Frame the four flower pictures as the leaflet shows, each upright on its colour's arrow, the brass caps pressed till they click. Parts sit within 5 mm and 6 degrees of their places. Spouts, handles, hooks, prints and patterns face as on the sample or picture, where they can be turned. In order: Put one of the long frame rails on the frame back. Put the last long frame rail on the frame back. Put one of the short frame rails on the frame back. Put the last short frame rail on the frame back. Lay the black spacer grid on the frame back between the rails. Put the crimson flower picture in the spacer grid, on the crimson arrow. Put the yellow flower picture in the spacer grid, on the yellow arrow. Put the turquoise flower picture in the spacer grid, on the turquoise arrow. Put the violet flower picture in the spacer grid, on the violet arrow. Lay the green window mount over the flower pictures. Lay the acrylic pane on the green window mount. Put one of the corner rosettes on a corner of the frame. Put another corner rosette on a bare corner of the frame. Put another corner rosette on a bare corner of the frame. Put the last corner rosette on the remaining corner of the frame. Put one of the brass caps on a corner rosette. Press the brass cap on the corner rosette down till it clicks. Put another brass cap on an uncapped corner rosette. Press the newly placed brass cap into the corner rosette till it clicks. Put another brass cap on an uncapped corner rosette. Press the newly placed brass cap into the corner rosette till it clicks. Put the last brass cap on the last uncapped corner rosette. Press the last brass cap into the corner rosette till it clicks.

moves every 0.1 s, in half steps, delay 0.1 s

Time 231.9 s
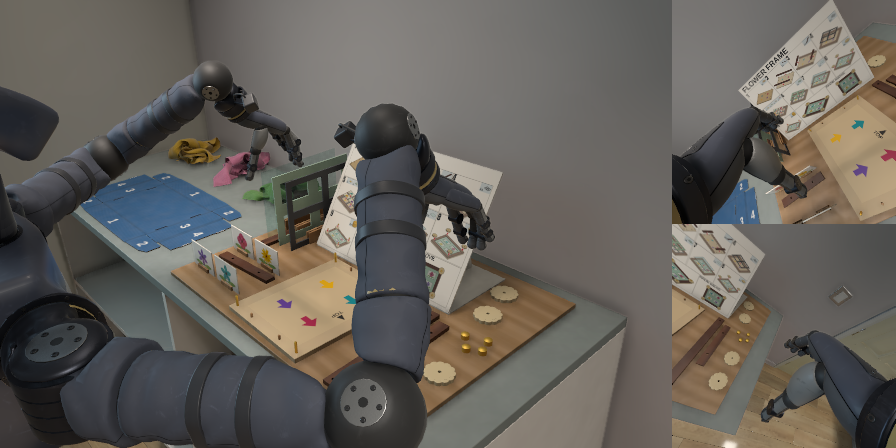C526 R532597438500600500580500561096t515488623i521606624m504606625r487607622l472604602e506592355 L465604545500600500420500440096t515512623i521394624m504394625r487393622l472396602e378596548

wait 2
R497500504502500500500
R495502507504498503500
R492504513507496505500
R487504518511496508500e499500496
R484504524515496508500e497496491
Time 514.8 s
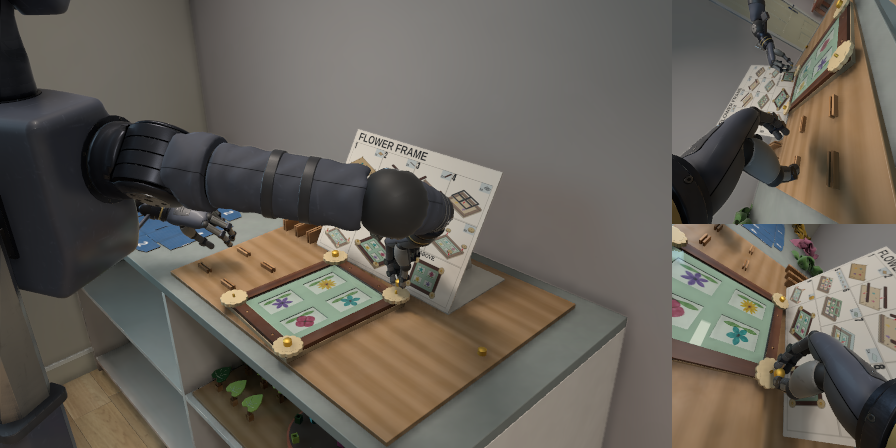C526 R526659523500600500463500593009t515534625i524557626m506559625r490542556l478542551e517577434 L424661572550582528416538539048t515485624i523422625m506421625r490460566l479461560e309594567

hold
hold
hold
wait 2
R500500498
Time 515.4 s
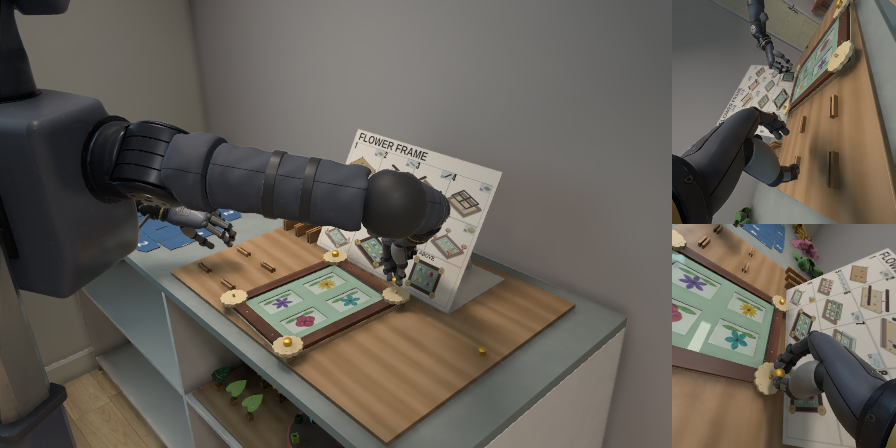C526 R525659523500600500463500593009t515534625i524557626m506559625r490542556l478542551e517577434 L424661572550582528416538539048t515485624i523422625m506421625r490460566l479461560e309594567

hold
hold
R500500500
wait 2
R500504500t502512496i498492497m500496499r500501500
R498508500t502513496i498491497
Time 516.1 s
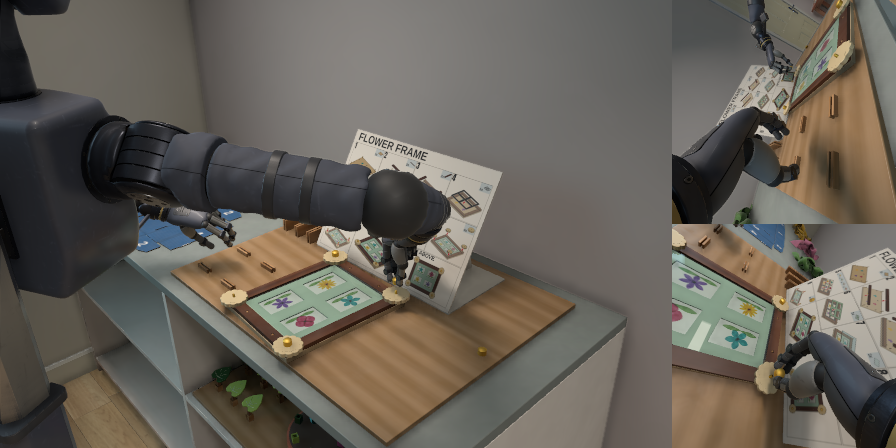C526 R525660523500600500463500593008t515534625i524557626m506559625r490542556l478542551e517577434 L424660572550582528416538539048t515485624i523422625m506421625r490460566l479461560e309594567

R498514500
R498518498m500495498
R500518498
R500516498
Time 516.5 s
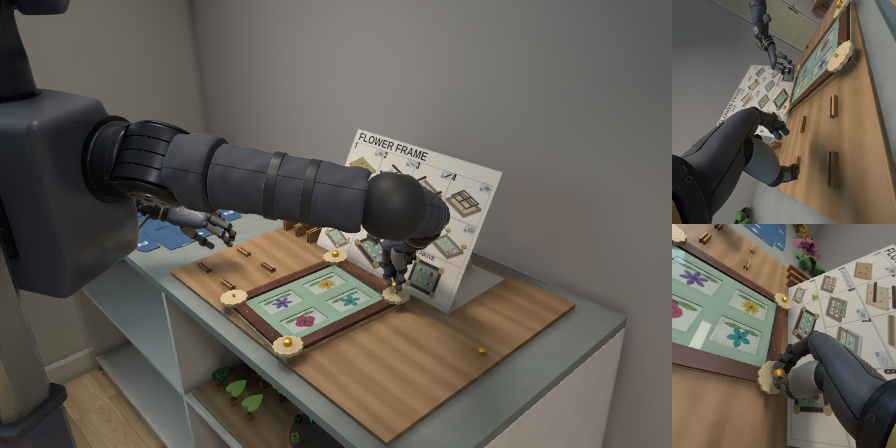C526 R525663523500600500463500593008t515535625i525557626m506559625r490543556l478542551e517578435 L424660572550582528416538539048t515485624i523422625m506421625r490460566l479461560e309594567

R498512500
R498510500
R500506500
R500504500t502509498i498493498m500496499
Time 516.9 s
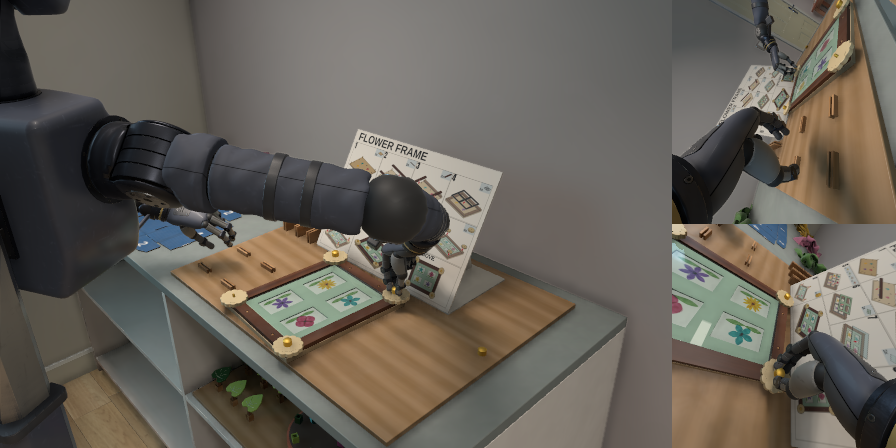C526 R525665523500600500463500593008t515535625i525557626m506559625r490543556l478542551e517579435 L424660572550582528416538539048t515485624i523422625m506421625r490460566l479461560e309594567

Rt501503499i499498499m500499499
Rt500499500i500501500m500501500
Rt500498500i500502500m500503500
Rt500497500i500503500m500504500
Rt500497500i500503500
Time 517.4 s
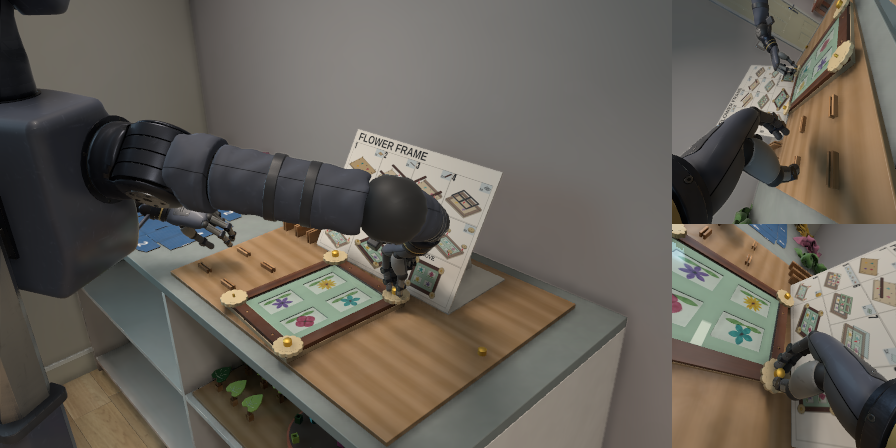C526 R525666523500600500463500593014t515532625i524559626m506561625r490543556l478542551e517579436 L424661572550582528416538539048t515485624i523422625m506421625r490460566l479461560e309594567

Rt500499500i500505500m500501500r500499501l500499501
Ri500503500r500498504l500500503
Ri499501499r500499503l500499503
R500496500r500499506l501497504
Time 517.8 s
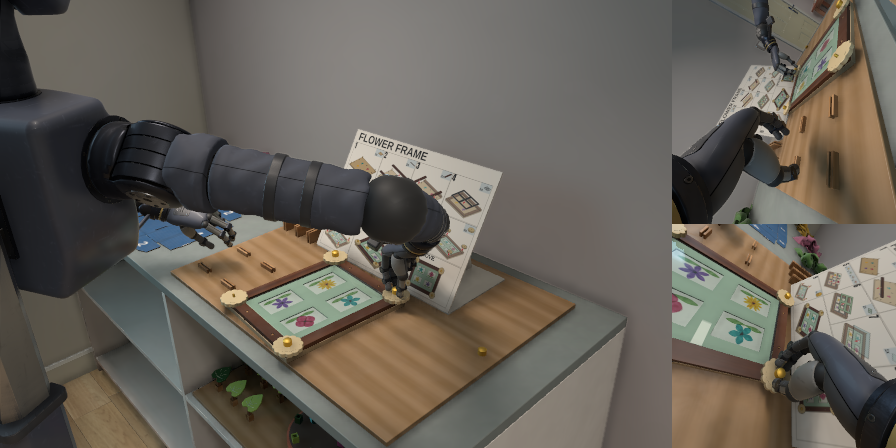C526 R525666523500600500463500593017t515530625i524563626m506563625r490541559l478541553e516579436 L424660572550582528416538539048t515485624i523422625m506421625r490460566l479461560e309594567

R500492502r500499505l501498504
R502486502t500501499r500499505l501499503
R501484504r500500502
R499486504r500500502l501500502
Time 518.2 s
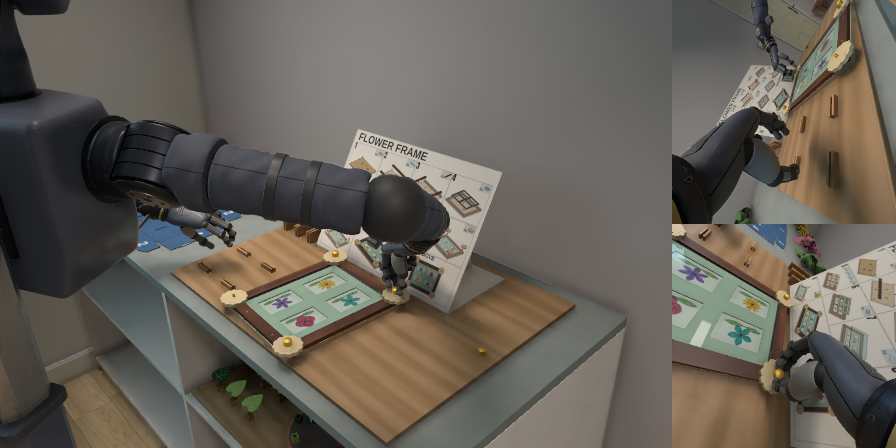C526 R525664523500600500463500593016t515531624i524563625m506563625r490540565l479539558e517579435 L424660572550582528416538539048t515485624i523422625m506421625r490460566l479461560e309594567

R500490502
R500494500
hold
hold
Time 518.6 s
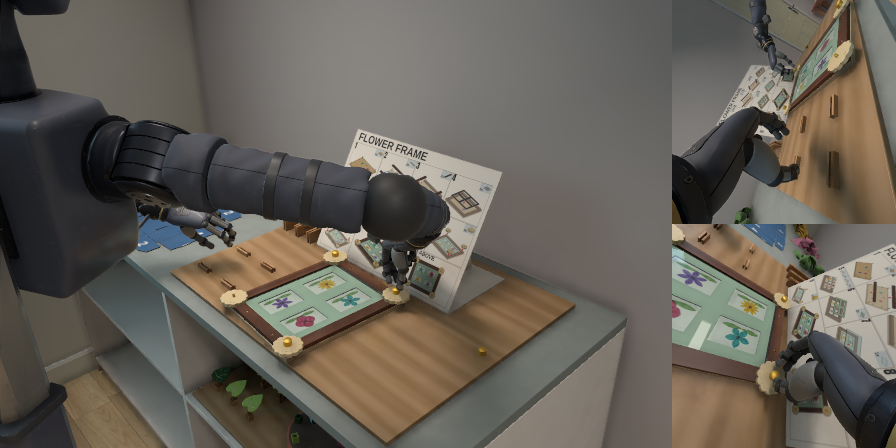C526 R525662524500600500463500593016t515531624i524563625m506563625r490540566l479539559e517578435 L424660572550582528416538539048t515485624i523422625m506421625r490460566l479461560e309594567

Rt500503500i500497500m500496500
Ri500496500m500495500
Rt500503500i500496500m500495500
Rt500503500i500496500m500495500
Rt500503500i500496500m500495500
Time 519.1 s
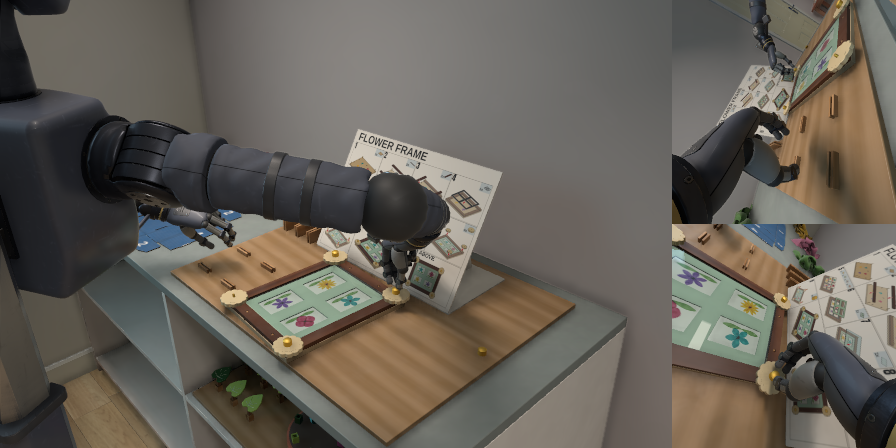C526 R525662524500600500463500593008t515535624i524559625m506557625r490540566l479539559e517578435 L424660572550582528416538539048t515485624i523422625m506421625r490460566l479461560e309594567

Rt500503500i500496500m500494500
Rt500503500i500495500
Rt500503500i500495500
Rt500504501
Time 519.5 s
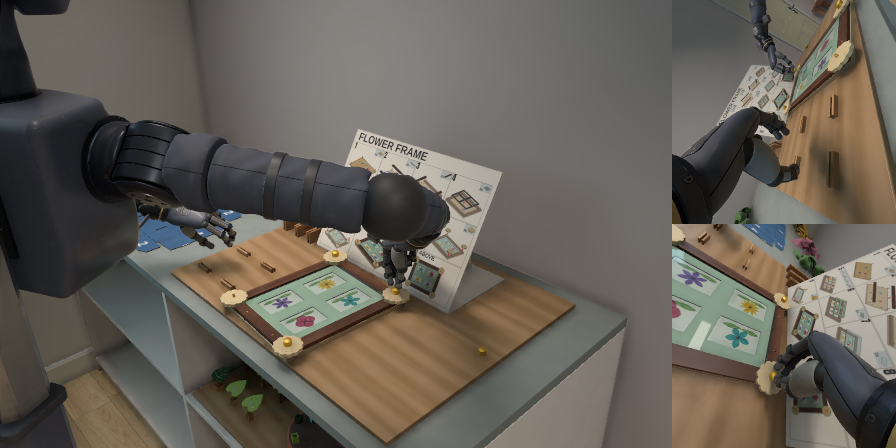C526 R525662524500600500463500593000t515538624i524553625m506551626r490540566l479539559e517578435 L424660572550582528416538539048t515485624i523422625m506421625r490460566l479461560e309594567

hold
Rt500501500i500499500
Rt500505498i499497499m500497498r500500499l500501499
R500504500t501508496i499495498m499496497r500500497l500501498
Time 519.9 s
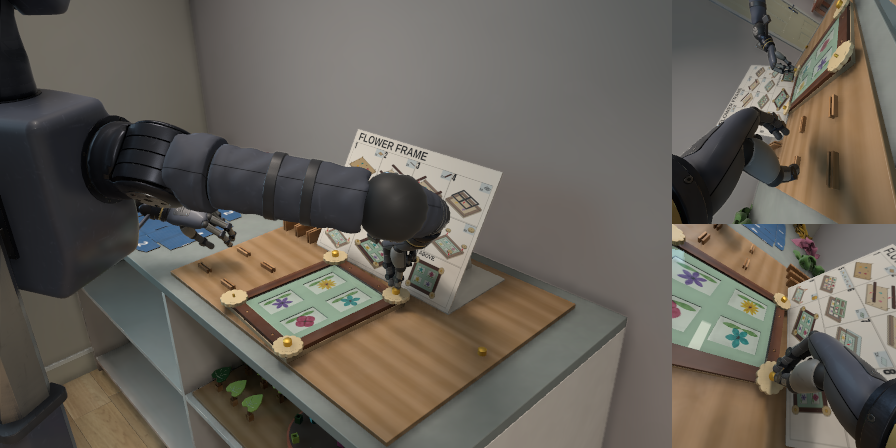C526 R525662524500600500463500593000t515541625i524551626m507551625r490540566l479539559e517578435 L424660572550582528416538539048t515485624i523422625m506421625r490460566l479461560e309594567

R500508500t501508497m499496498l501500497
R500510500t500504499i500498500m500498500r500500497l501500497
R500512502m500496499r500500497
R498518500t501506498i499496499m500495499l500501499
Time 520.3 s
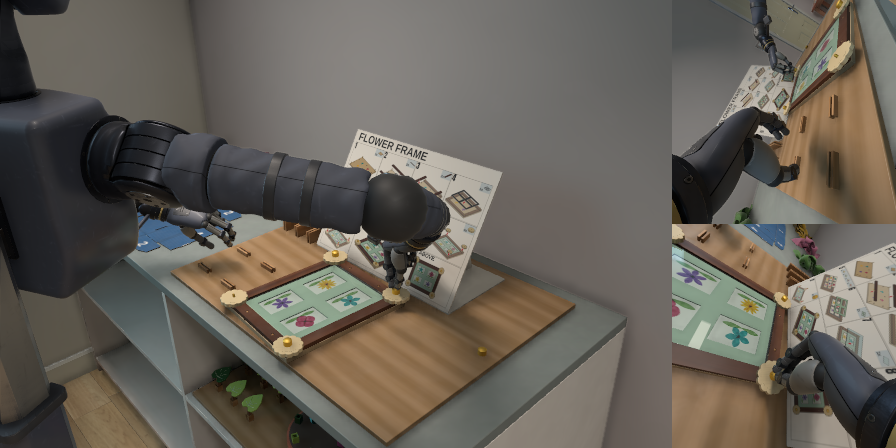C526 R525663524500600500463500593000t515541624i524550626m506549625r490540562l479539556e517579435 L424660572550582528416538539048t515485624i523422625m506421625r490460566l479461560e309594567

R498522500r500501498l500501499
R498526498
R498528498498498500500
R498528498
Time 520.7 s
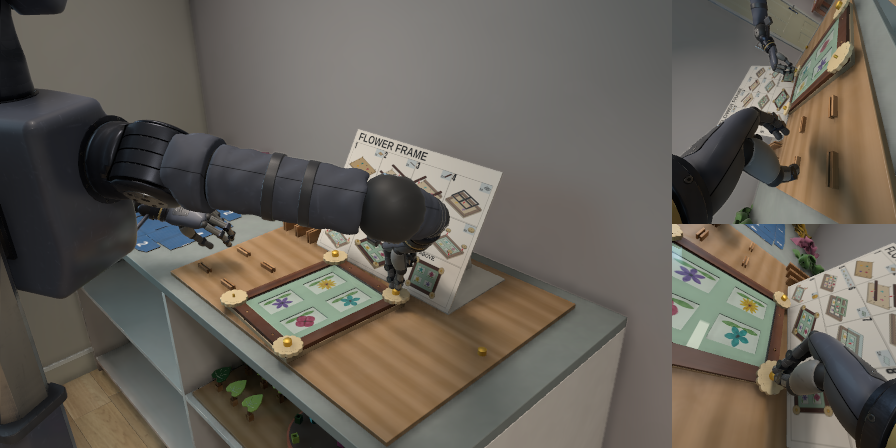C526 R525663524501600501463500593000t516540624i524548625m506547625r490541560l479540555e517579436 L424660572550582529416538539048t515485624i523422625m506421625r490460566l479461560e309594567

hold
hold
R498520498
R499514496t500508498
R499508496t500504499i500502500m500502500r500500501l500500501
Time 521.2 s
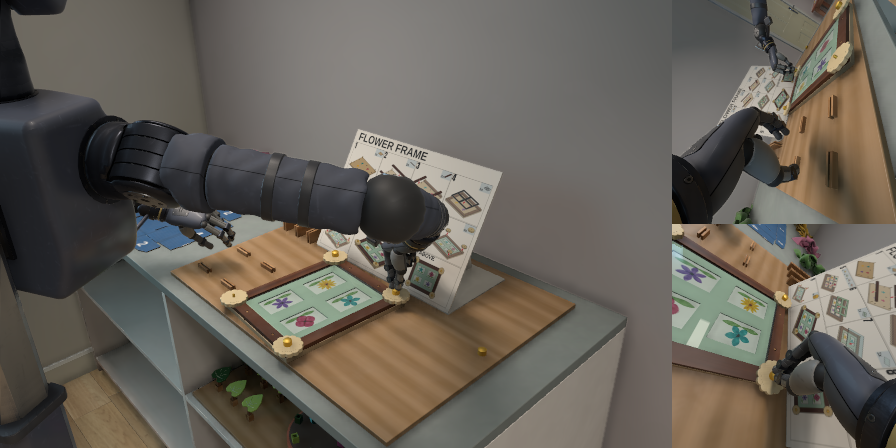C526 R525663524501600500462500593000t516540624i524549625m506547625r490541560l479540555e517579436 L424661572550582528416538539048t515485624i523422625m506421625r490460566l479461560e309594567

R499506496t500495500i500510501m500511501r500500502l501499502
R496506497500500500500t499490500i500510500m500513501r500499505l500499504
Rt500488500i501513499m500514500l500499504
R498508498t500489501i500510500m500509500l500500502
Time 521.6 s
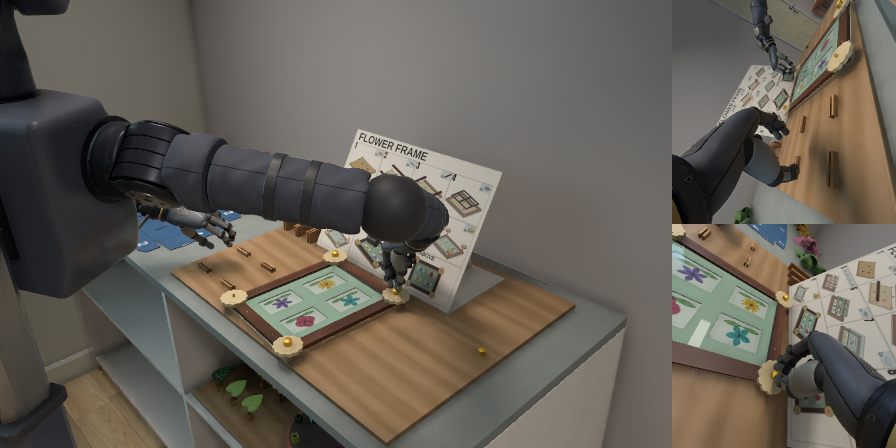C526 R525664523501600500462501593012t515533624i524559625m506560625r490540565l479539558e517579435 L424660572550582528416538539048t515485624i523422625m506421625r490460566l479461560e309594567

R500510500t500495500i500506500m500504500r500500501l500500501
R500510500t500499500
R500508500t500501500
hold
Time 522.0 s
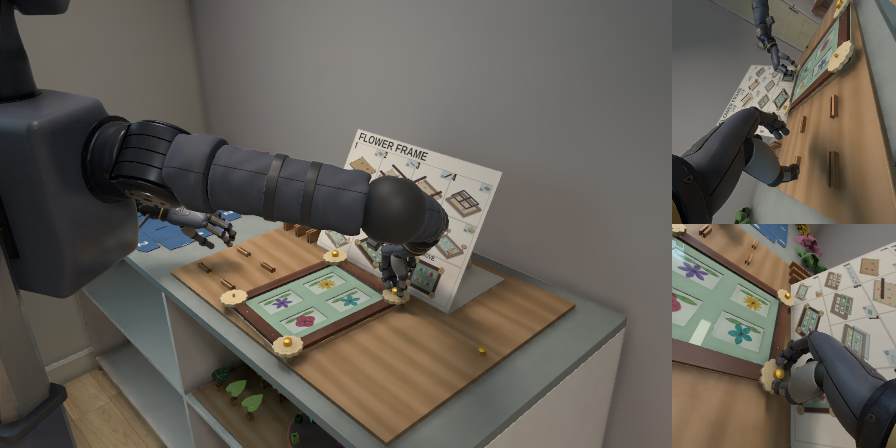C526 R525666523501600500462500593021t515528624i524565625m506564625r490540566l478539559e516580436 L424660572550582528416538539048t515485624i523422625m506421625r490460566l479461560e309594567

Rt500501500
Rt500505500i500496500m500496500
Rt500505500m500495500
Rt500505500i500495500m500495500
Rt500499500i500495500m500495500
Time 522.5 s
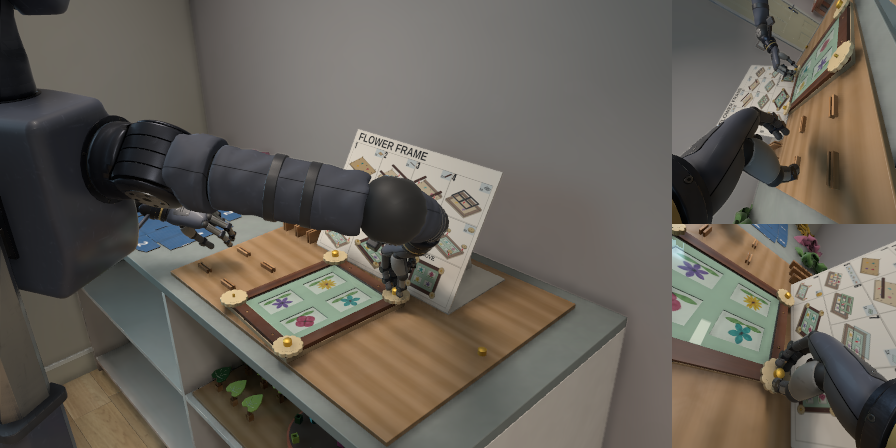C526 R525666523501600500462500593014t515532625i524561625m506560625r490540566l478539559e516580436 L424660572550582528416538539048t515485624i523422625m506421625r490460566l479461560e309594567

Rt500499500i500495500m500495500
Ri499495500m500499500
Rt500505499i499499500m500499499
Rt501511497i499499499m500498498r500501498l501500498
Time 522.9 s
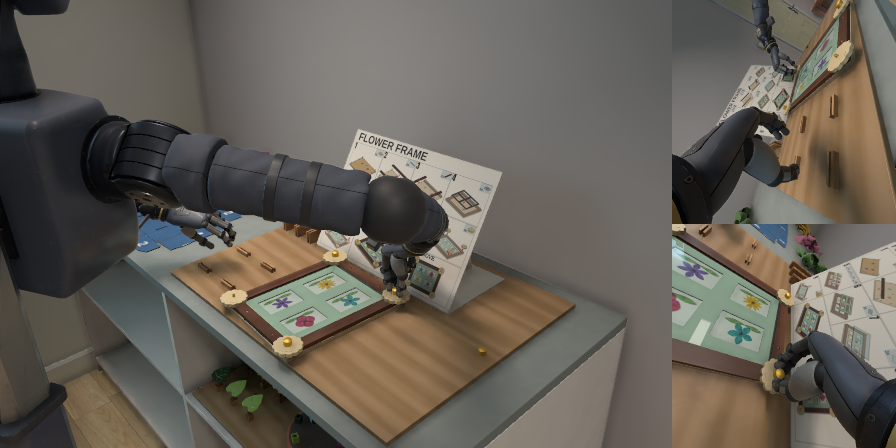C526 R525666523501600500462500593011t515531625i524557626m506557625r490540566l478539559e516580436 L424660572550582528416538539048t515485624i523422625m506421625r490460566l479461560e309594567

Rt501515496i499497498m500495498r500500497
Rt501513496i499495498r500500497l501500497
Rr500500497
R500500502t501511497m499494497r500500497l500500498
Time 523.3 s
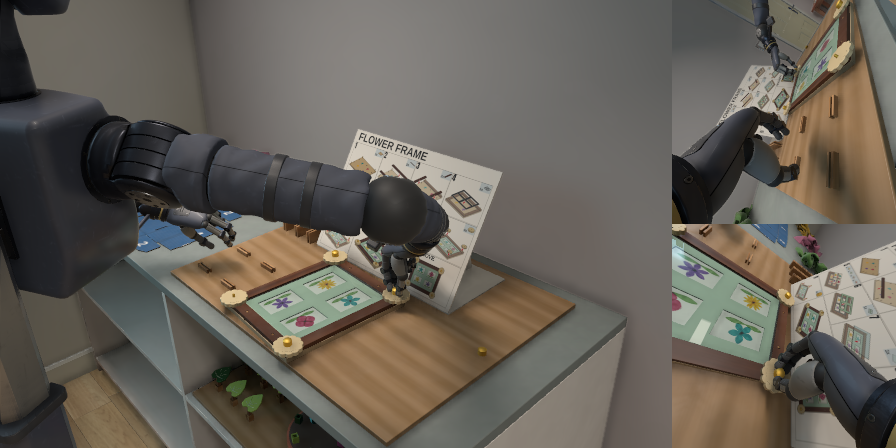C526 R525666523501600500462500593009t515534624i524558625m506557625r490540562l479539556e516580436 L424660572550582528416538539048t515485624i523422625m506421625r490460566l479461560e309594567

Rr500500497l500500498
R500498502
R500496500m500496498r500500497l500501498
hold
